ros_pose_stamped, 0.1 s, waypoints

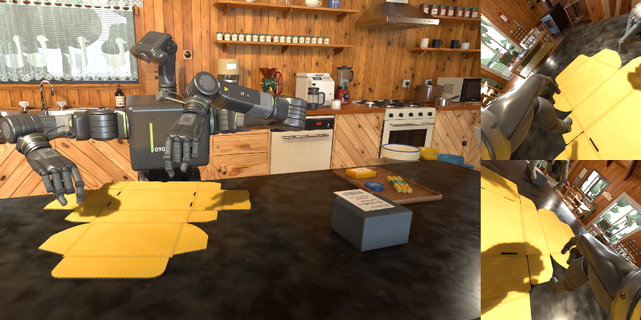R 465 -275 49, 20 16 -97, 76 60 26, 39, tips 15 9 121, 15 83 120, 6 43 74, -10 40 66, -21 39 60. L 523 -31 122, 8 -9 -99, -87 49 -11, 39, tips 15 -9 121, 15 -83 120, 6 -43 74, -10 -40 66, -21 -39 60. Base. Camera 1272 -116 353, -92 29 -27, 30 95 1
right_pose: {position: {x: 0.4649, y: -0.2755, z: 0.0488}, orientation: {x: 0.430, y: 0.893, z: 0.119, w: 0.055}}
right_gripper: {position: 0.0387}
right_thumb: {thumb_x: 0.0153, thumb_y: 0.0093, thumb_z: 0.1212}
right_index: {index_x: 0.0154, index_y: 0.0827, index_z: 0.1199}
right_middle: {middle_x: 0.0064, middle_y: 0.0433, middle_z: 0.0741}
right_ring: {ring_x: -0.0096, ring_y: 0.0402, ring_z: 0.0659}
right_little: {little_x: -0.0211, little_y: 0.0390, little_z: 0.0596}
left_pose: {position: {x: 0.5234, y: -0.0305, z: 0.1218}, orientation: {x: -0.503, y: 0.862, z: -0.056, w: 0.011}}
left_gripper: {position: 0.0387}
left_thumb: {thumb_x: 0.0153, thumb_y: -0.0093, thumb_z: 0.1212}
left_index: {index_x: 0.0154, index_y: -0.0827, index_z: 0.1199}
left_middle: {middle_x: 0.0064, middle_y: -0.0432, middle_z: 0.0741}
left_ring: {ring_x: -0.0097, ring_y: -0.0403, ring_z: 0.0659}
left_little: {little_x: -0.0211, little_y: -0.0390, little_z: 0.0596}
base: {forward: 0.0000, left: 0.0000, turn_left: 0.000}

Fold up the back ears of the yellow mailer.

right_pose: {position: {x: 0.4649, y: -0.2756, z: 0.0495}, orientation: {x: 0.434, y: 0.891, z: 0.118, w: 0.055}}
right_gripper: {position: 0.0422}
right_thumb: {thumb_x: 0.0143, thumb_y: 0.0075, thumb_z: 0.1178}
right_index: {index_x: 0.0154, index_y: 0.0855, index_z: 0.1190}
right_middle: {middle_x: 0.0065, middle_y: 0.0432, middle_z: 0.0745}
right_little: {little_x: -0.0206, little_y: 0.0390, little_z: 0.0591}
left_pose: {position: {x: 0.5440, y: 0.0088, z: 0.1172}, orientation: {x: -0.304, y: 0.947, z: -0.098, w: 0.015}}
left_gripper: {position: 0.0422}
left_thumb: {thumb_x: 0.0144, thumb_y: -0.0075, thumb_z: 0.1178}
left_index: {index_x: 0.0154, index_y: -0.0856, index_z: 0.1190}
left_middle: {middle_x: 0.0064, middle_y: -0.0432, middle_z: 0.0745}
left_little: {little_x: -0.0206, little_y: -0.0390, little_z: 0.0591}
base: {forward: -0.0001, left: 0.0002, turn_left: 0.000}
